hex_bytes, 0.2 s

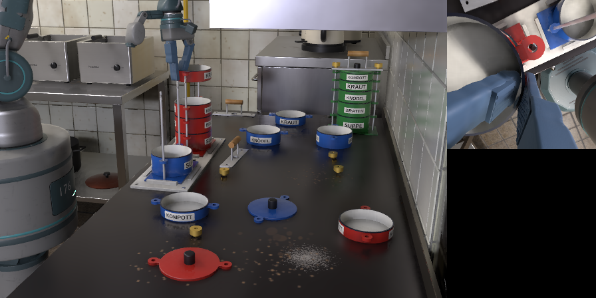R -134 272 1478, 7 99 -10, -81 0 -59, 4. Base. Camera 505, 0 32 95, 100 0 0

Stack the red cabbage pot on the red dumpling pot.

7FA804857800800800FFF800800800
